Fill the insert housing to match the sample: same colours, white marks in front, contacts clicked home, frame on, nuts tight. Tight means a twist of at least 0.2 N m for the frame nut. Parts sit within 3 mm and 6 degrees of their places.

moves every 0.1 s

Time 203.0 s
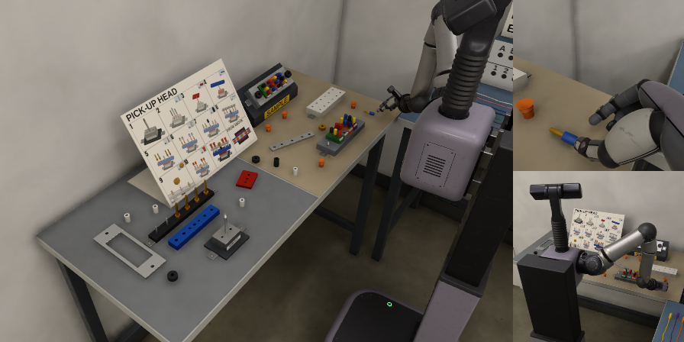C541 R615736614437571533546500589009t513524604i513555606m505537562r492534555e637634577

hold
hold
hold
hold
hold
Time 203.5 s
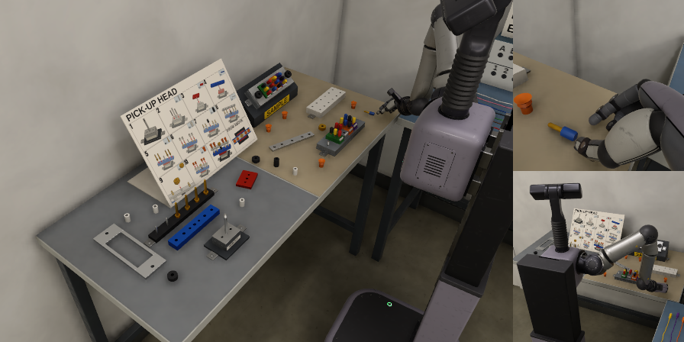C541 R615738614437571532546501589009t513524604i513555606m505537562r492534555e638635577

R493505503501503500500
R487511507501506499500
R483516509501506499500
R484516509
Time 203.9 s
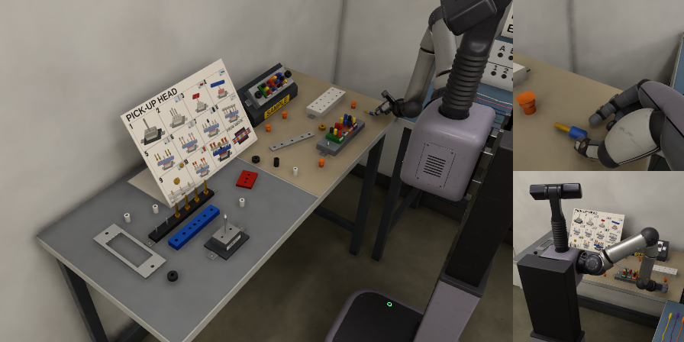C541 R611741616439571536550499586009t513524604i513555606m505537562r492534555e637639579

R489511506500502500500
hold
hold
hold
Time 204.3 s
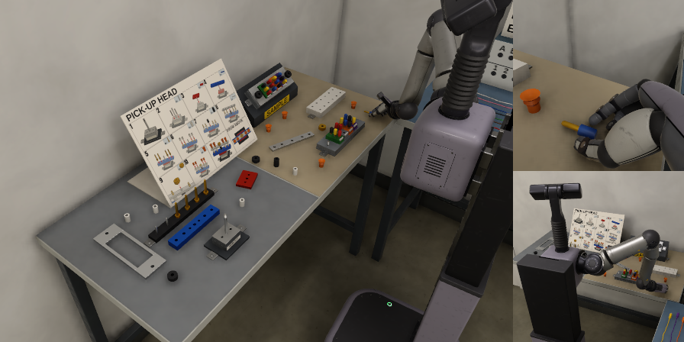C541 R609743617439570537551499586009t513524604i513556606m505537562r492534555e637642581

hold
R499501499t499499501
R499502499499500500500t499503501i500495500
Rt499504500i500494500
R499502499t500505500i501493500
Rt499506499i501491499
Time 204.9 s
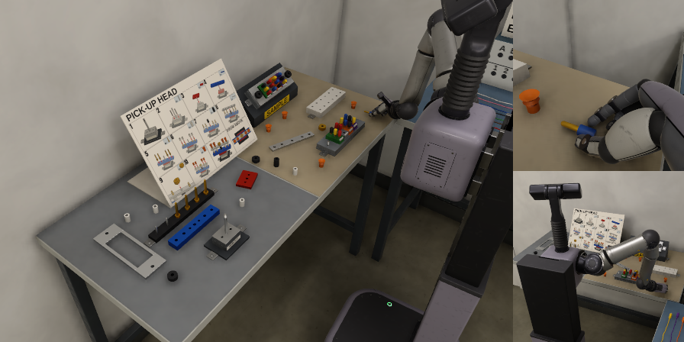C541 R609743617439571537552500586005t513528605i513553607m505537562r492534555e637642581

Rt500505500i501491499
Rt500505500i501490499
Rt499501499i500494498
Rt500505498i501490496m500500498r500500499
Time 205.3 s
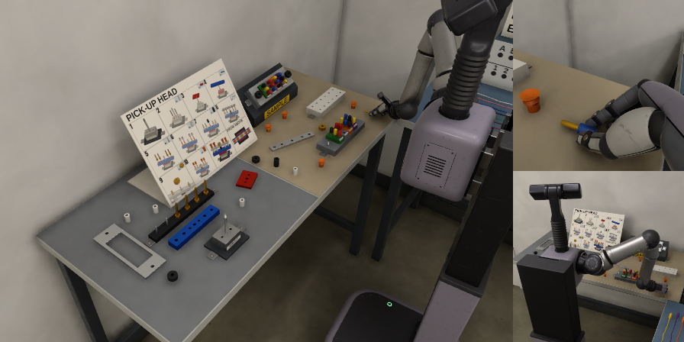C541 R609743617439571537551500586001t513530605i513550607m505537562r492534555e637642581

Rt500506497i502489495m500500497r500500497
Rt500509497i502489496e479499500
Rt500509498i502489497m500500497e458497499
Rm500500497r500500498e441498497
